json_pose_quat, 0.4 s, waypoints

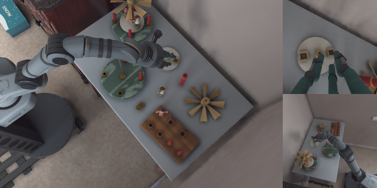R 730 -361 64, 61 -14 -78, 70 -36 61, 30. Camera 323 -652 1051, 20 23 -95, 77 -63 0
{"arm": {"position": [0.730, -0.361, 0.064], "rotation": [0.238, 0.791, 0.514, 0.230], "gripper": 0.030}}

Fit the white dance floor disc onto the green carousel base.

{"arm": {"position": [0.731, -0.362, 0.062], "rotation": [0.235, 0.793, 0.513, 0.230]}}
